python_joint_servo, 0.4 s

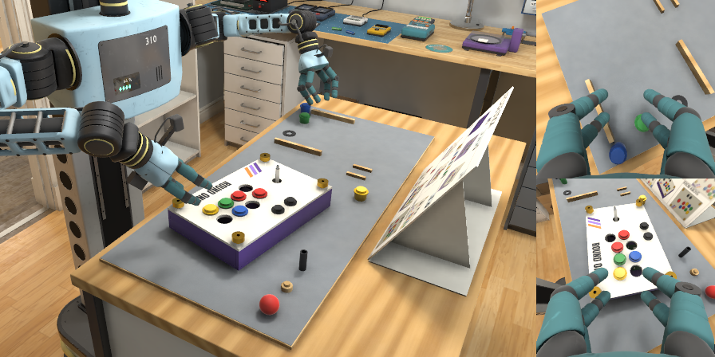R joints 86 75 -83 116 -61 58 -133, 454 -164 150, 16 68 -71, 97 -23 0, 44, tips 18 -30 131, 19 30 131, -19 30 131, -19 -30 131. L joints 113 134 -103 126 -88 73 -114, 318 488 93, 50 -14 -86, -27 -96 0, 45, tips 19 31 131, 19 -31 131, -19 -31 131, -19 30 131. Torso joints 657. Base. Camera 1082 -743 679, -52 68 -52, 78 63 3
right.servo_j([1.499, 1.303, -1.453, 2.023, -1.068, 1.007, -2.327])
right.gripper.move(0.044)
right.move_thumb(0.018, -0.030, 0.131)
right.move_index(0.019, 0.030, 0.131)
right.move_middle(-0.019, 0.030, 0.131)
right.move_ring(-0.019, -0.030, 0.131)
left.servo_j([1.966, 2.342, -1.798, 2.201, -1.544, 1.278, -1.985])
left.gripper.move(0.045)
left.move_thumb(0.019, 0.031, 0.131)
left.move_index(0.019, -0.031, 0.131)
left.move_middle(-0.019, -0.031, 0.131)
left.move_ring(-0.019, 0.030, 0.131)
torso.move(0.657)
base.move(0.000, 0.000, 0.000)

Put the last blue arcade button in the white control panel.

right.servo_j([1.498, 1.302, -1.454, 2.022, -1.070, 1.006, -2.327])
right.move_ring(-0.019, -0.029, 0.131)
left.servo_j([1.947, 2.552, -1.761, 2.158, -1.492, 1.310, -2.206])
left.gripper.move(0.046)
left.move_ring(-0.019, 0.031, 0.131)
